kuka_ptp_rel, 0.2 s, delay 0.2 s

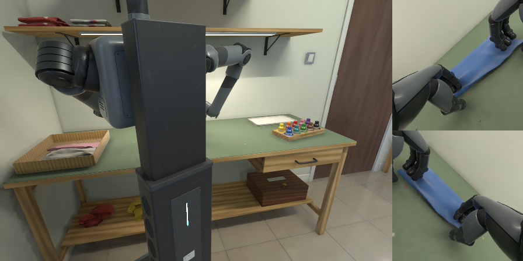R joints 32 99 -95 110 -17 -26 130, 407 -456 20, -1 -1 -100, 95 -30 -1, 26, tips 17 25 123, 25 68 125, 6 69 125, -14 68 121. L joints 59 -14 -88 51 25 -50 69, 486 -293 17, -2 -1 -100, -85 52 1, 26, tips 17 -25 124, 25 -68 124, 6 -67 124, -15 -68 121. Torso joints 702. Base. Camera -572 245 489, 76 -54 -36, -59 -81 -2

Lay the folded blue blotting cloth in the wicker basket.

R: PTP_REL {A1 -0.31, A2 -0.51, A3 0.12, A4 -0.61, A5 -0.45, A6 0.06, A7 0.44}
R: GRIP(26.7)
L: PTP_REL {A1 0.03, A2 -0.12, A3 -0.01, A4 -0.22, A5 0.09, A6 0.08, A7 -0.07}
L: GRIP(28.5)
L: SET_middle({middle_x 0.0, middle_y -1.3, middle_z 0.2})
